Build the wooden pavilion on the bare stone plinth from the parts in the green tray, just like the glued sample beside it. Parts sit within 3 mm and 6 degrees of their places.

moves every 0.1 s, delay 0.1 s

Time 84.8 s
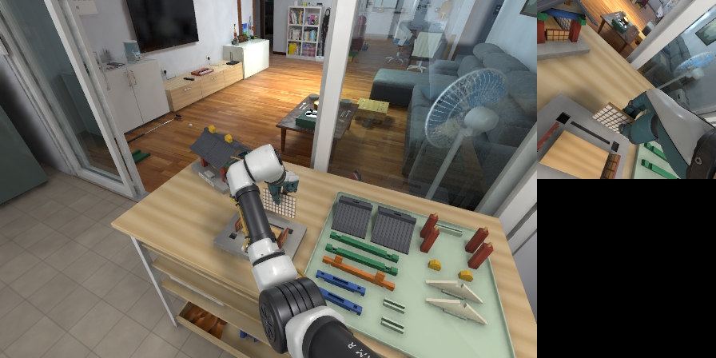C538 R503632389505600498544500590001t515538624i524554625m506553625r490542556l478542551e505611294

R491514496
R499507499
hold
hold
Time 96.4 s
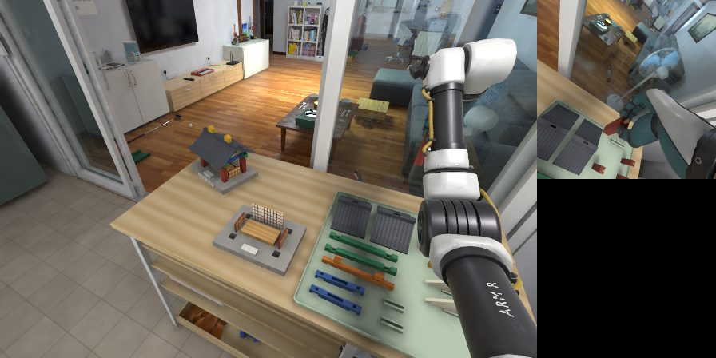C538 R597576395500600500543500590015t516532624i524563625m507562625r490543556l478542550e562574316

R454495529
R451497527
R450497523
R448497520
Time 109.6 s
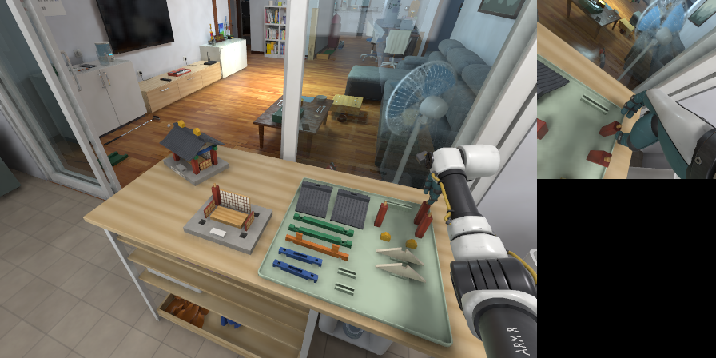C538 R623630393500600500539500592033t515523624i524571625m507571626r490540566l478539559e583596297

hold
hold
hold
R499498498
hold
R499498497
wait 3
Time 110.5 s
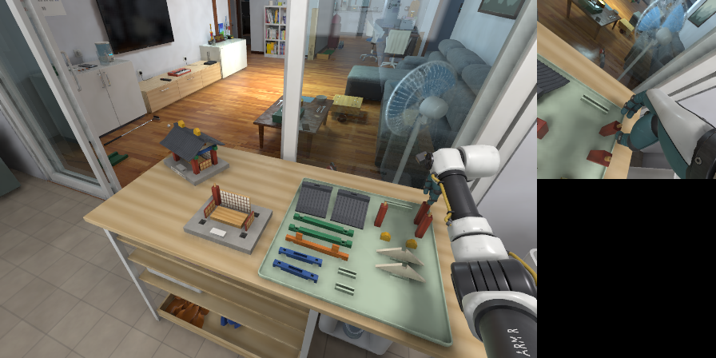C538 R623630392500600500539500592033t515523624i524571625m507571626r490540566l478539559e583597296

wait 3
R499502498t500501500i500499500m500499500
R499508498500501500500
R499514498t500505499i500497499m499497499r500500499
R499517498500501500500t500501500i500499500m500499500r500500501
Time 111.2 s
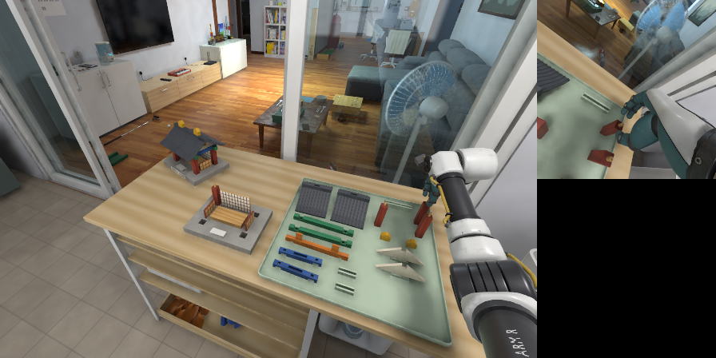C538 R623633392500600500539500592031t515524624i524570625m507570626r490540566l478539559e583597296

R499515498t500504499i500498499m500497499r500500499
R499511498t500502500i500497500m500496500r500500501
R499504498t500503500i500496500m500495500
R499501498t500502501
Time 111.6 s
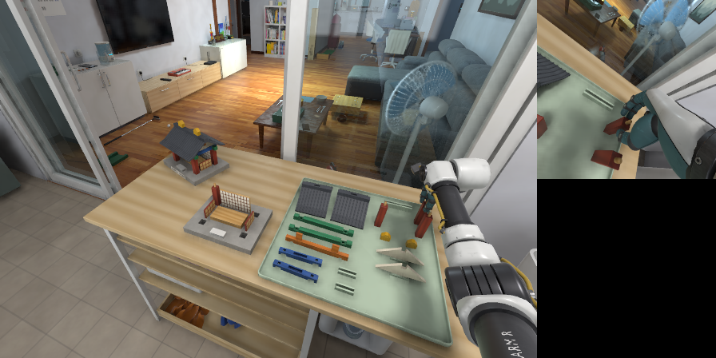C538 R623639392500600500540500592024t515527624i524567625m506566625r490540566l478539559e582599296

Rt500503500i500497500m500495500
Rt500503500i500496500m500495500
Rt500504500i500496500m500495500
Rt500499500i500496500m500501500
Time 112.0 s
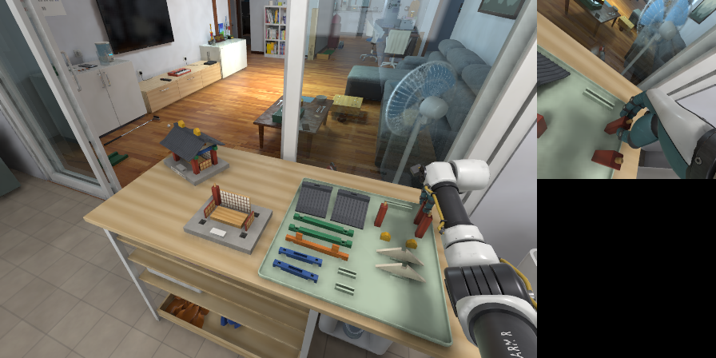C538 R623640392500600500540500592018t515529624i524563625m506562626r490540566l478539559e582599296

Rt500501500i500501500m500499500
Rt500506499i500499500m500497499r500500499
R499497498t501511497i499497499m500494498r500500497l501500498
R499491498t501512496i499495498m499494497
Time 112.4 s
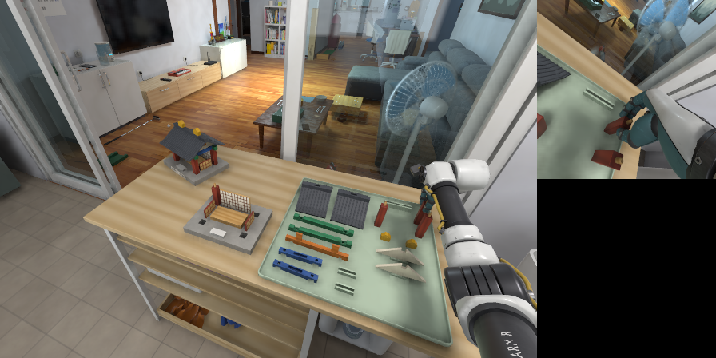C538 R623640392500600500540500592017t516530625i524563625m507561626r490540565l478539559e582599296

R499482498t500511497i499495498r500500497l501501497
R498469498t500511497i499494498m499493497r500500497
R496458499m500493498r500500497l501500498
R491453500r500500497l500500498
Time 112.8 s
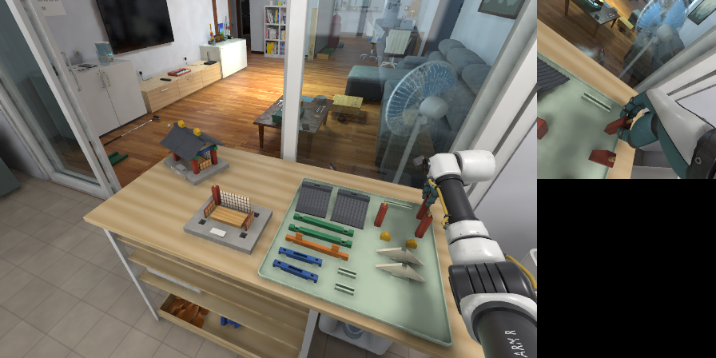C538 R622631392500600500540500592015t515531624i523562625m506560625r490540562l479540556e583598296

R483454501
R471460504r500500497l500500498
R460470507
R451484509r500501497l500501498
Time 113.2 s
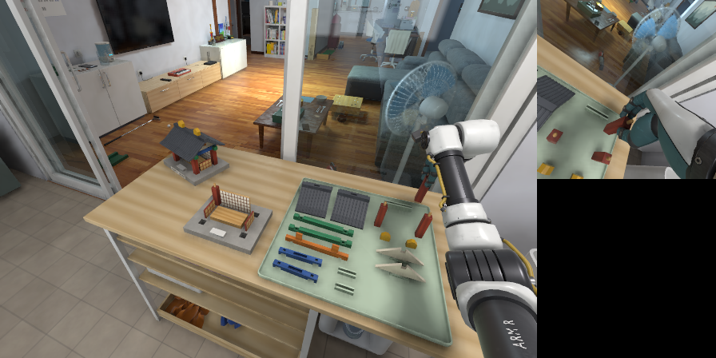C538 R613614394500600500540500592015t515530624i523562625m506560626r490540559l479540554e581594300

R446495509
R444501509500499500500
R444503508i500495499r499501499l500501499
R443503506
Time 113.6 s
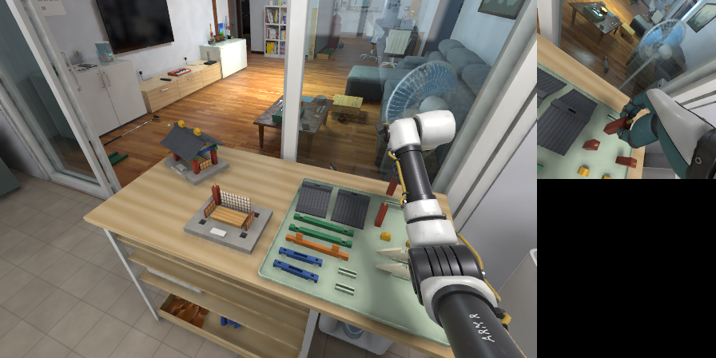C538 R588613399500600500539500592015t515530624i523562625m506560626r490541557l478541552e565600305

R443503505
R443503504r500502499l500501499
R444503503
R444503502500499500500
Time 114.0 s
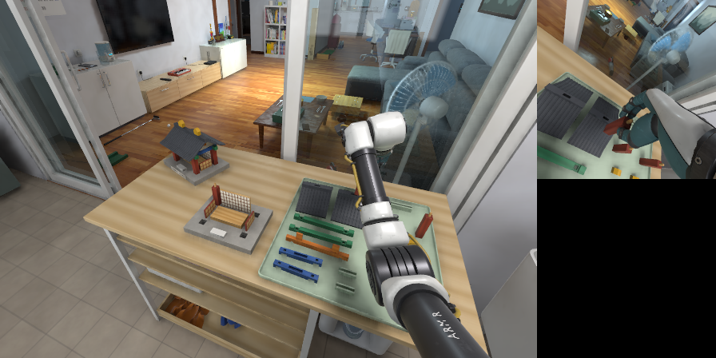C538 R567615401500600500539500592015t515530624i524562625m506560626r490542556l478542551e553603307

R443503501
R443503499
R442503498
R443503497
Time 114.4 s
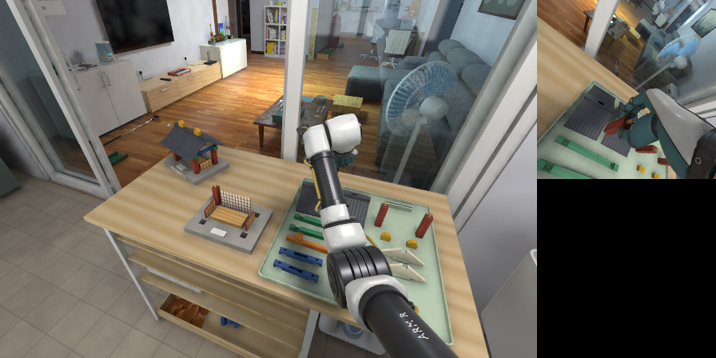C538 R540617402500600500539500592015t515530624i524562625m506560626r490543556l478542551e531605308

R443503496
R443503495500499500500
R443504494
R444503493
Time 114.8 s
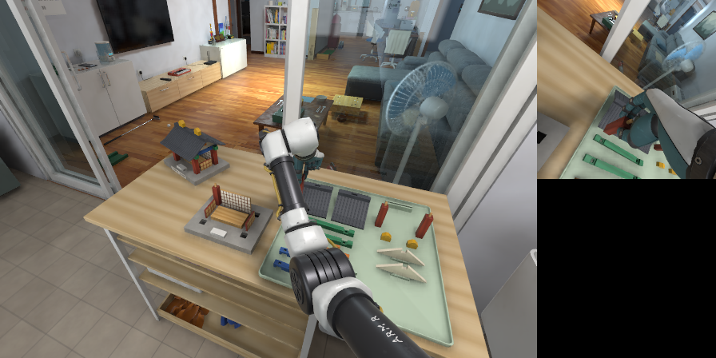C538 R519619401500600500538500593015t515530624i524562625m506560626r490543556l478542551e519604306

R443503492
R445505492
R450509492
R462518493
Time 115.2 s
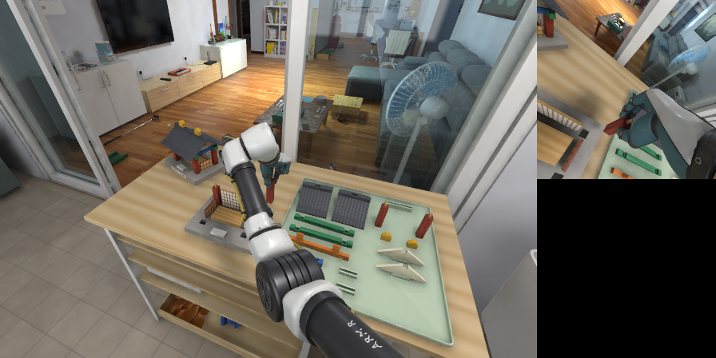C538 R493622398500600500538500593015t515530624i524562625m506560626r490543556l478542551e502600301

R477524495
R490524497
R496517499
R499509499
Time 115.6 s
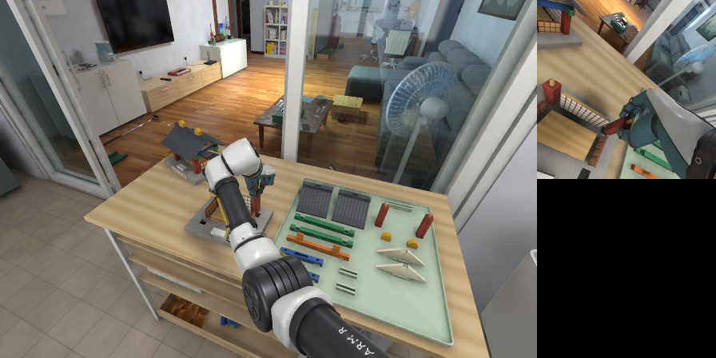C538 R487631397500600500538500593015t515530624i524562625m506560626r490543556l478542551e500601299

hold
hold
hold
hold
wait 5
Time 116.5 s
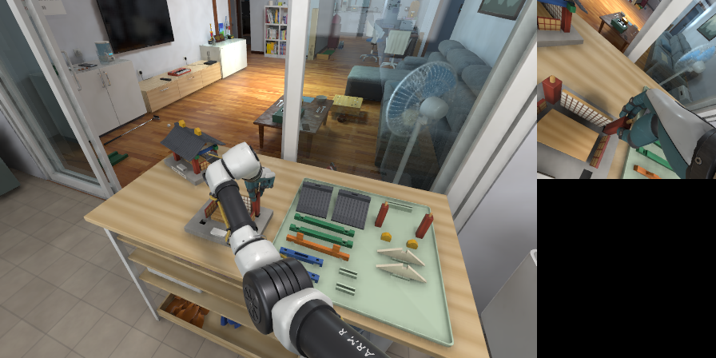C538 R487633397500600500538500593015t515530624i524562625m506560626r490543556l478542551e500602299

R500498499
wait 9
R499498499500498499500
R498499499501495498500
R498501499501495498500
R499503498
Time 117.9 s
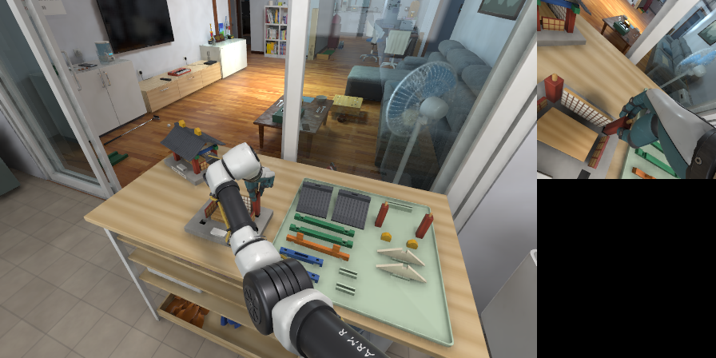C538 R487633397502600501534499594015t515530624i524562625m506560626r490543556l478542551e500602298

R500503498
R500503498
R499503499
R499504499
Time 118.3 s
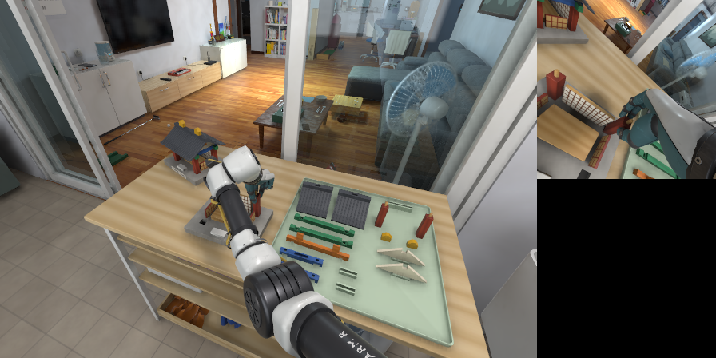C538 R487635397502600501533499594015t515530624i524562625m506560626r490543556l478542551e500604298

R500504499
R500504498
R499504498
R499502499t501512497m500492496
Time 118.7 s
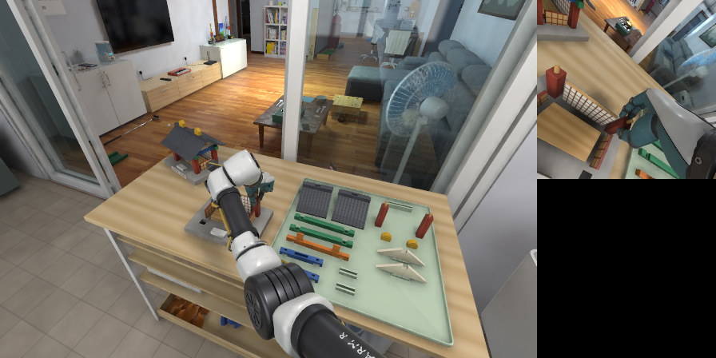C538 R487638397502600501533499594015t515530624i524562625m506560626r490543556l478542551e500604297

hold
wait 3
Rt501507498i499497499m499496498
R499498499t500501500i500499500m500499500
Rt500498500i500502500m500502500
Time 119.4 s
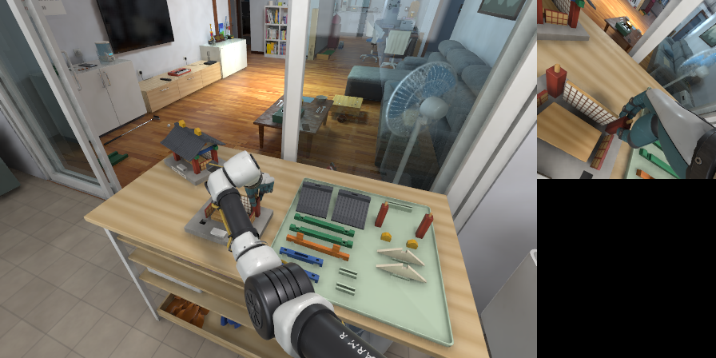C538 R487638397502600501533499594016t516529624i524561625m507560625r490543556l478542551e500604298

R499497498t500496500i500504500m500504500
R500492498t500495500i500507500m500509500r500499501l500499501
R500484498t500495500m500508500r500499502l501498505
R499472499t500498500m500505500r500498506l500499503
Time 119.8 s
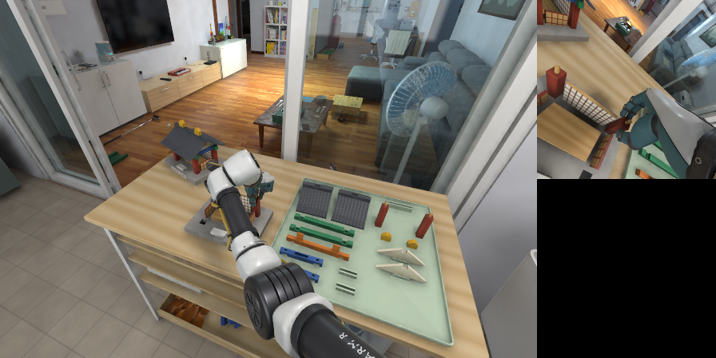C538 R487636397502600501533499594028t515524624i524567625m507568625r490542557l478541552e500604298

R502464498r500499504l501498505
R517467496t500501500r500497504l500500503
R533476494r500498503
R546487493r500499503l500500502
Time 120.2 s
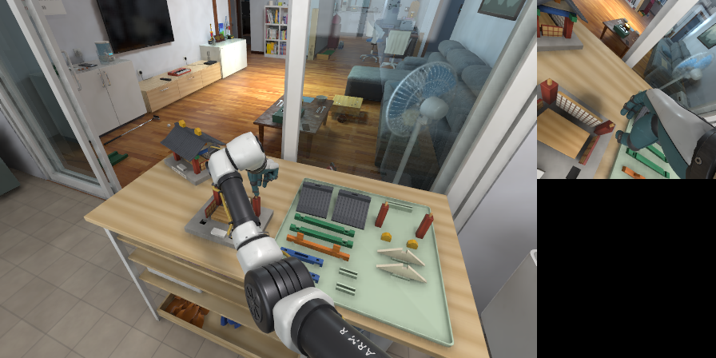C538 R492624396502600501533498594030t515524624i524569625m507569625r490540562l478540557e501602299

R551495492500501500500r500500502
R553499491r500500502
R552499491i500501500r500500502l501500501
R551499491499501500500r500501501
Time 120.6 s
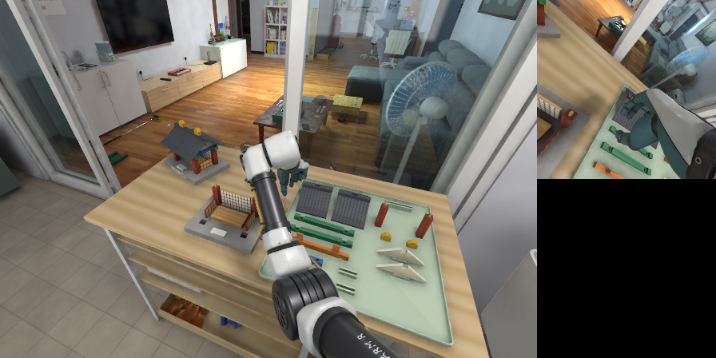C538 R516623393502600501533498594029t515525624i524569625m507569625r490539565l478540558e515612299

R552498491r500501501
R553498491l500499501
R553498491t499499500m499501500
R552499491500501500500
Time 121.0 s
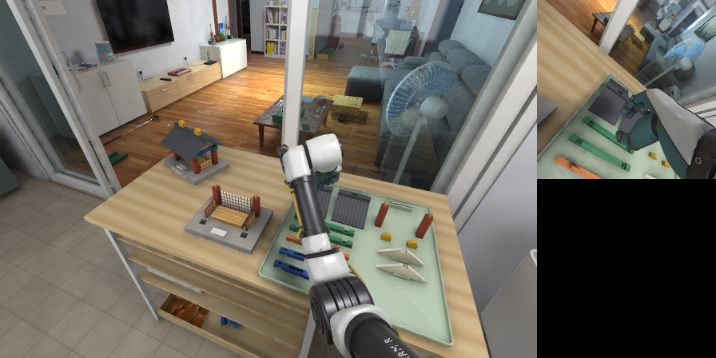C538 R539623389502600500534499594030t515524624i524570625m507569625r490540566l479539559e533617298

R552499492
R551499492
R552498491500501501500
R552498491
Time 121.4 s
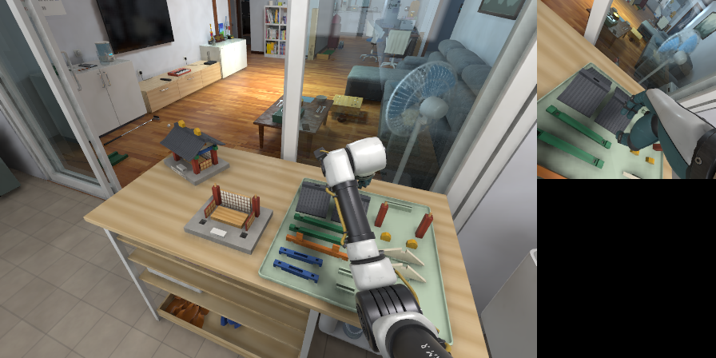C538 R561623386501600500535500594031t515524624i524570625m506570625r490540566l478539560e555618295

R552498491
R553499491
R553498491500501500500i500501500
R552498491
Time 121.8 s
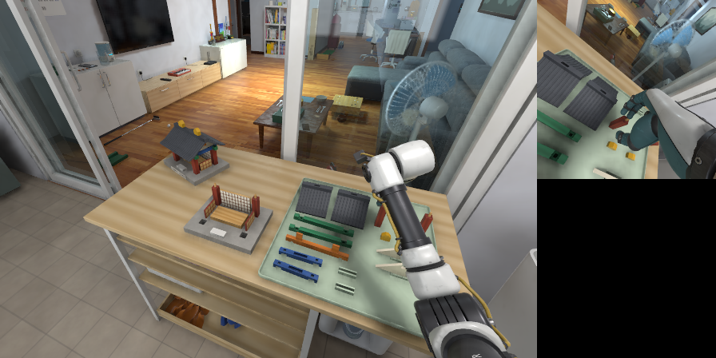C538 R584623383500600500536500593031t515524624i524570625m506570625r490540566l478539560e578612288

R552498492
R552498492500501500500
R551499491t500499500m500501500
R545504492
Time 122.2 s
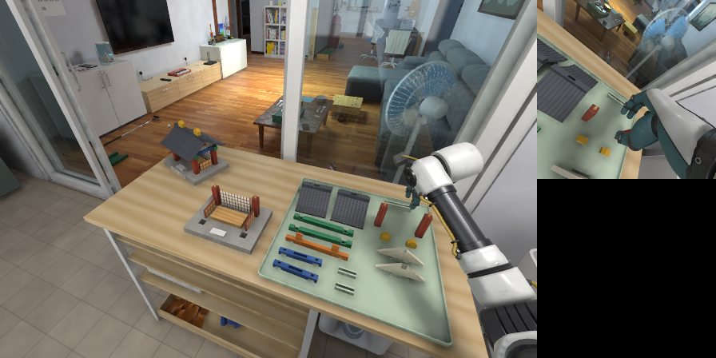C538 R604624380500600500537500593031t515524624i524571625m506570625r490540566l478539560e591604282

R537509493
R522513495
R508512498
R500507499
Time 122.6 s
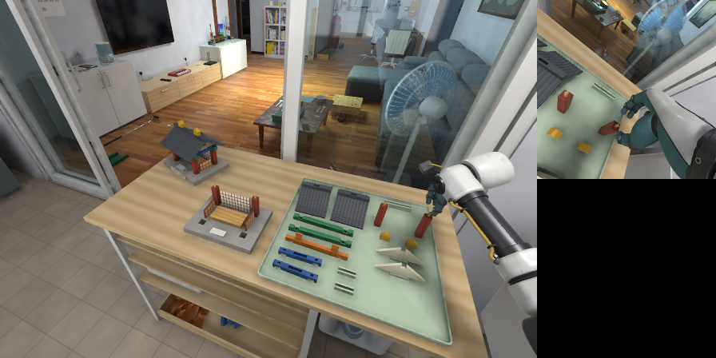C538 R617629378500600500537500593033t515523624i524571625m506571625r490540566l478539560e600597277

hold
hold
hold
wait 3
R499503499m500499500
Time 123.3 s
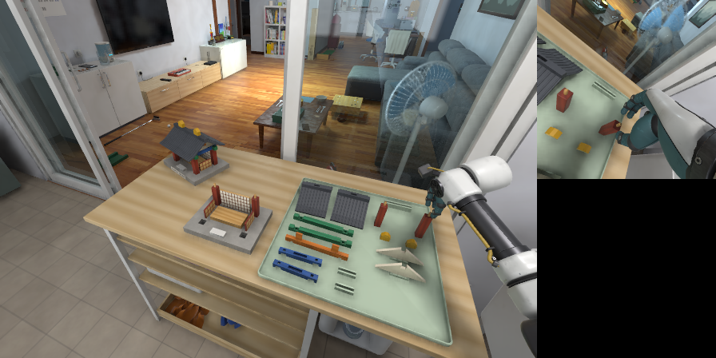C538 R617630378500600500537500593033t515523624i524571625m506571625r490540566l478539560e600598276

R499508499t500501500
R499514499t501506499i499497500m500497499r500500499l500500499
R499517499t500503500i500497500m500497500r500500501l501500500
R499516499500501500500t501504499m500498499r500501500
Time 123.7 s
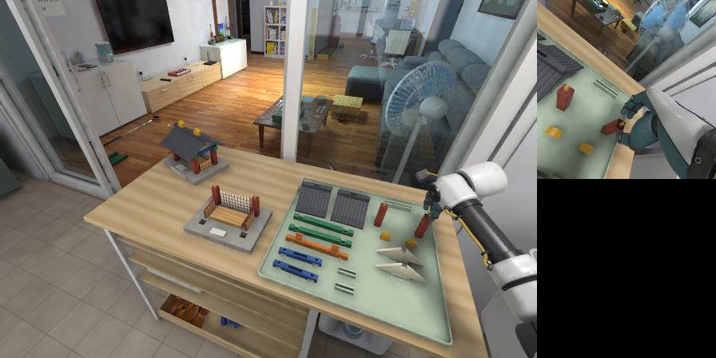C538 R617635378500600500537500593028t515526624i524569625m506569625r490540565l478539559e599600276

R499511499t500502500i500496500m500496500r500500501
R499505499t500503500i500495500m500496500
Ri500495500
R500499499t500503500i500495500m500496500
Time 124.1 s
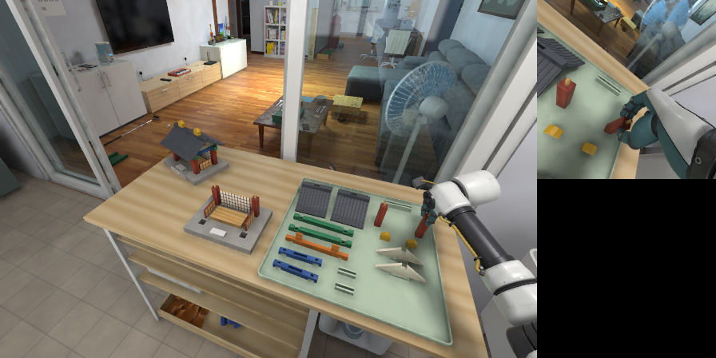C538 R617640378500600500538500592020t515529624i524564625m506565625r490540566l479539560e597603276

Rt500503500i500495500m500496500
R499498499t500499500i500495500m500496500
Rt500501500i500499500m501500500
Rt500506499i499498499m500499499r500500499l500500499
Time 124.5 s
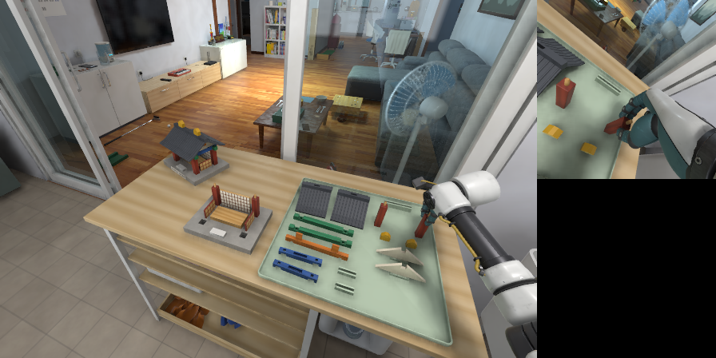C538 R617640379500600500538500592018t515528624i524560626m506562625r490540566l479539560e597603276

Rt501512497i499497498m500498498r500500497l500500497
R499498499t501512497i499495498m500496498
R499492499t501512497i499493498m500494498r500500497
R499484499t501511497r500500497l501501497
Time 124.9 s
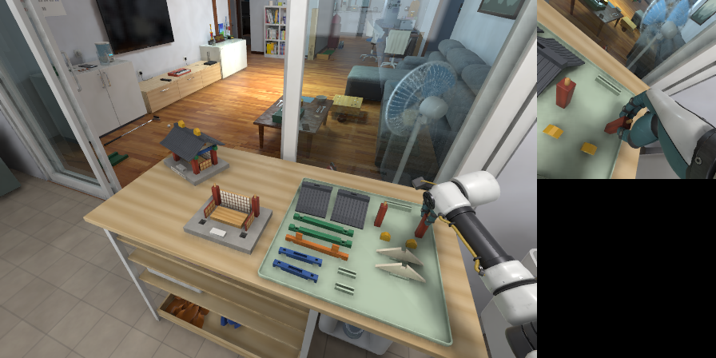C538 R617640378500600500538500592016t515531624i524561625m506562625r490540564l479539557e597603276

R499472499r500500497
R499463498r500500497
R499457498i499494498r500500497l500500498
R499456499
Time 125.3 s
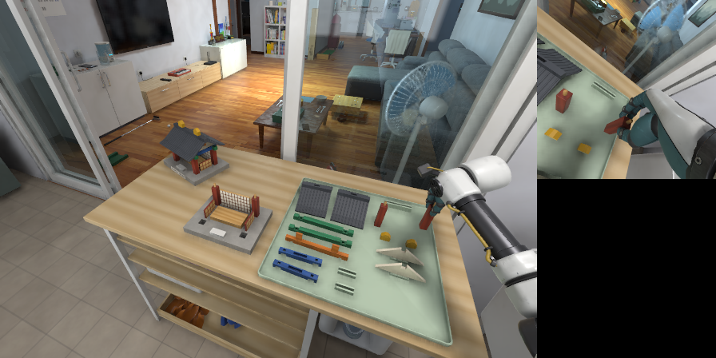C538 R617626378500600500538500592015t515531624i524561626m506562625r490540560l479540554e600596277

R499456499r500501497l500500498
R499459499
R500468499
R499479499r499501499l500501499
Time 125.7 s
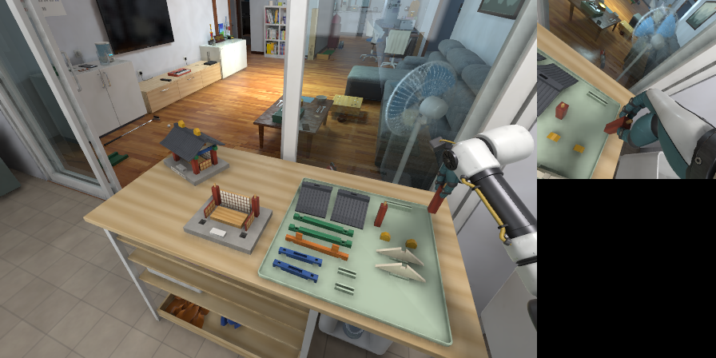C538 R617609379500600500538500592015t515531624i524561625m506562625r491541557l479540552e601591281

R499490498
hold
Rt502511497r500501499l500501499
R499498499
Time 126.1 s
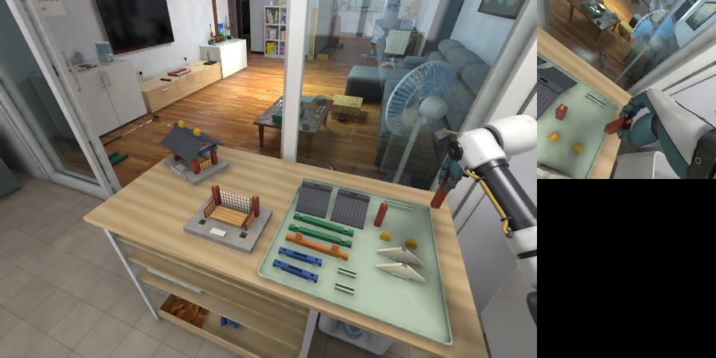C538 R617607378500600500538500592015t515531624i524561625m506562625r490541557l479541552e601590281

hold
hold
B501508503
B503522507
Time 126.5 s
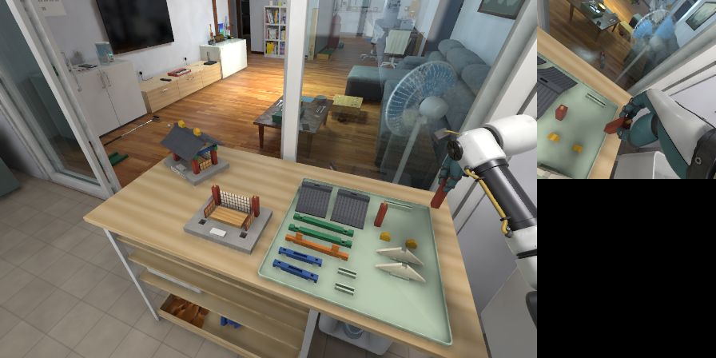C538 R617607378500600500538500592015t516531624i524561625m506562625r490542556l478542551e601590281

B505538511
B507549514
B508556517
B508556517
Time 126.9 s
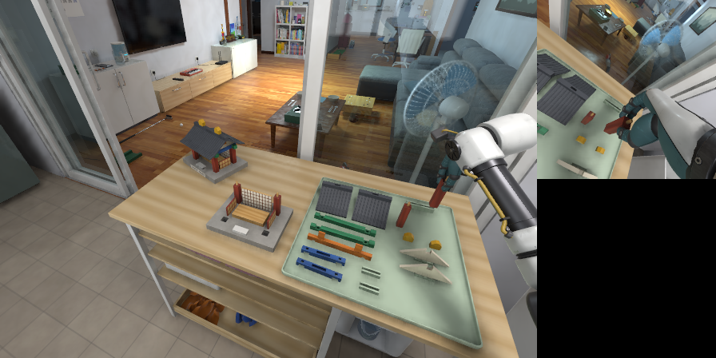C538 R616606378501600500538500593015t516531624i524561625m506562625r490542556l478542551e601590281

B508551516
B506540513
B504527509
B501513504
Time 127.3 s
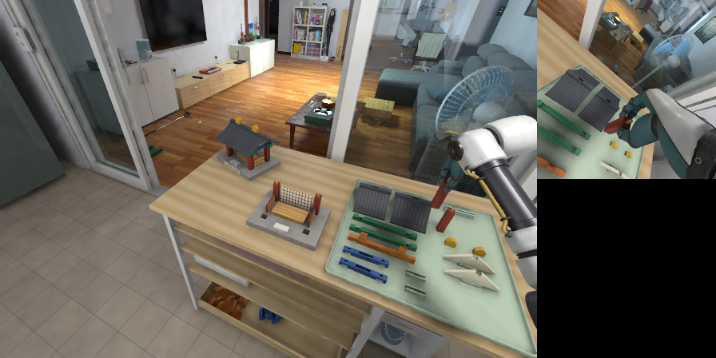C538 R619607378501600500538500592015t516531624i524561625m506562625r490542556l478542551e605590281

hold
hold
hold
hold
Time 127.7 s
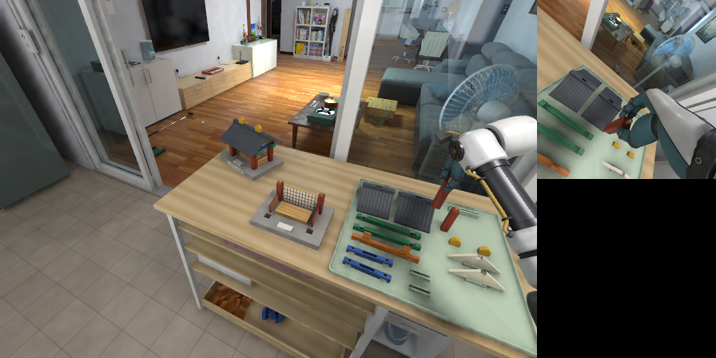C538 R618608378500600500538500592015t516531624i524561625m506562625r490542556l478542551e600590281

hold
hold
hold
hold
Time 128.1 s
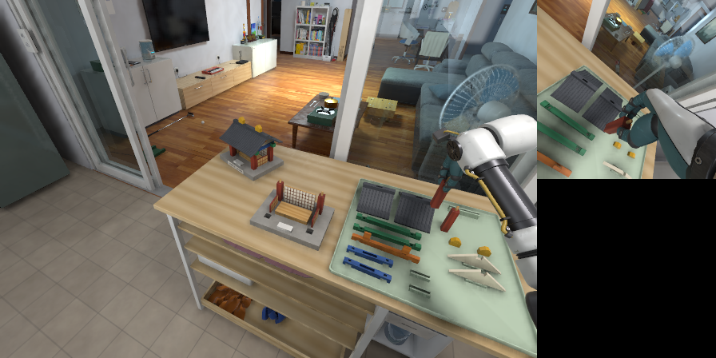C538 R617607378500600500538500592015t516531624i524561625m506562625r490542556l478542551e601590281

hold
hold
R492498498
R483498498
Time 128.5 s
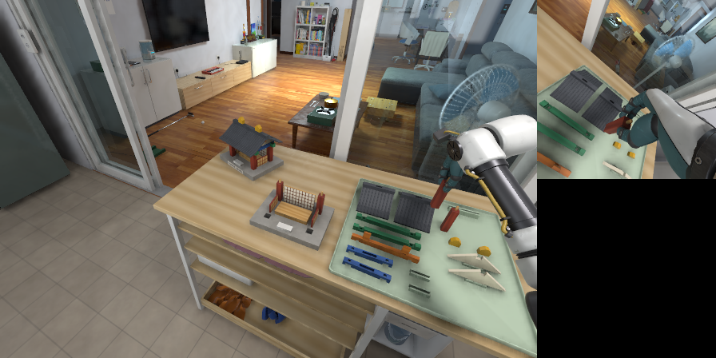C538 R617607378500600500538500592015t516531624i524561625m506562625r490542556l478542551e601590281

R470500497
R459501497500501500500
R450502498
R446501499500501500500
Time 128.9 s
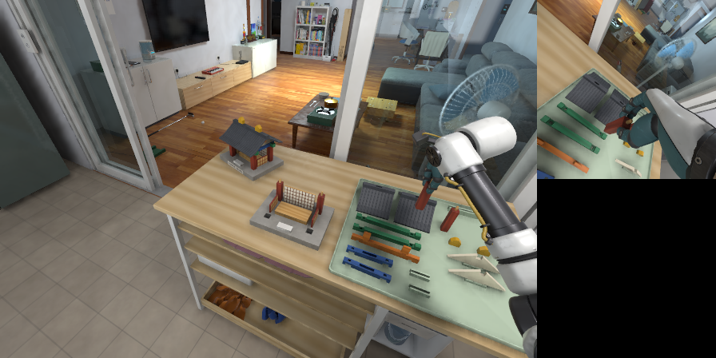C538 R603608378500600500539500592015t516531624i524561625m506562625r490542556l478542551e598595282

R444502500500501500500
R444502501500501500500
R444502502
R446501502500501500500
